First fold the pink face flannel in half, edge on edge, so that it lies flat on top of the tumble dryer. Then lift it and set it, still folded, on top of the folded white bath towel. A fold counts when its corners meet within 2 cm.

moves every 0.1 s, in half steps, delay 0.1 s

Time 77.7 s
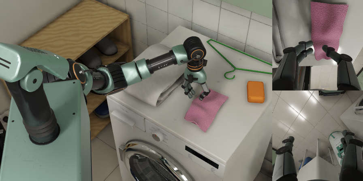C547 R561786333500600500489500599126t500425646i512574647m488574647e485750324 L535782508507600494580491440024t500521645i512480646m488480647e455737490

hold
L505512505502494500500t500506500i500494500m500494500
L510524511502490500500t500514500i500486500m500485500
L510536511500490500500t500514500i500486500m500485500
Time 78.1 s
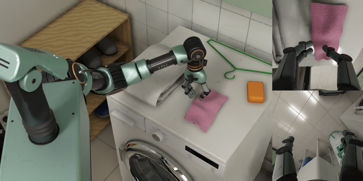C547 R561786333500600500489500599126t500425646i512574647m488574647e485750324 L536784508507600495581491442030t500524646i512477647m488477647e456738489

L508540510500492500500i500490500m500490500
L503536505
L500528500
Lt500501500
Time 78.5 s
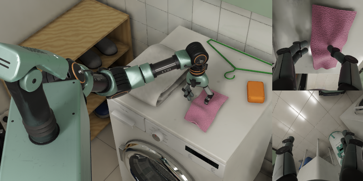C547 R561786333500600500489500599126t500425646i512574647m488574647e485750324 L537792510507600495584492446054t500536646i512465647m488465647e458739486

L497504497
hold
hold
hold
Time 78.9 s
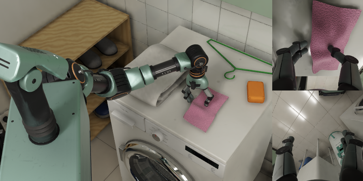C547 R561786333500600500489500599126t500425646i512574647m488574647e485750324 L537793510507600495584492446054t500536646i512465647m488465647e458739486

hold
L499502498
L498506500
L498508500
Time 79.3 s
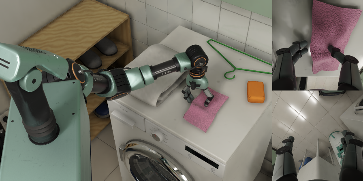C547 R561786333500600500489500599126t500425646i512574647m488574647e485750324 L537794510507600495584492446054t500536646i512465647m488465647e458739486

L499506498
L499506498
L499510498
L499498498
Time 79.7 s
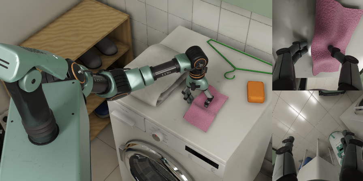C547 R560786333500600500489500599126t500425646i512574647m488574647e485750324 L537795510507600496584492446054t500536645i512465646m488465646e458740486

hold
hold
hold
hold
